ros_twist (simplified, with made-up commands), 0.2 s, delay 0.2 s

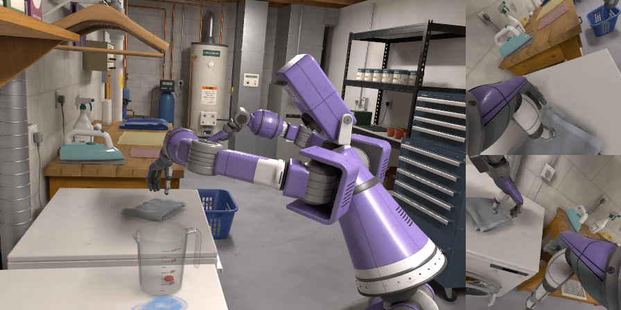R 659 -124 143, 0 0 -100, 87 50 0, 96, tips 15 -12 123, 21 103 125, 3 107 125, -13 107 122. L 707 129 66, -5 7 -100, -97 24 7, 49, tips 15 -11 125, 21 -76 126, 4 -73 125, -12 -74 122. Camera -287 1170 529, 54 -82 -21, -83 -56 7

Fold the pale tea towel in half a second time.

right_twist: {linear: {x: 0.000, y: 0.000, z: 0.000}, angular: {x: 0.00, y: 0.00, z: 0.00}}
right_gripper: {position: 0.096}
right_thumb: {thumb_x: 0.000, thumb_y: 0.000, thumb_z: 0.000}
right_index: {index_x: 0.000, index_y: 0.000, index_z: 0.000}
right_middle: {middle_x: 0.000, middle_y: 0.000, middle_z: 0.000}
right_ring: {ring_x: 0.000, ring_y: 0.000, ring_z: 0.000}
left_twist: {linear: {x: -0.038, y: -0.015, z: -0.001}, angular: {x: 0.06, y: -0.11, z: -0.68}}
left_gripper: {position: 0.029}
left_thumb: {thumb_x: 0.000, thumb_y: 0.000, thumb_z: -0.006}
left_index: {index_x: 0.000, index_y: 0.024, index_z: -0.005}
left_middle: {middle_x: 0.000, middle_y: 0.000, middle_z: 0.000}
left_ring: {ring_x: 0.000, ring_y: 0.005, ring_z: 0.000}
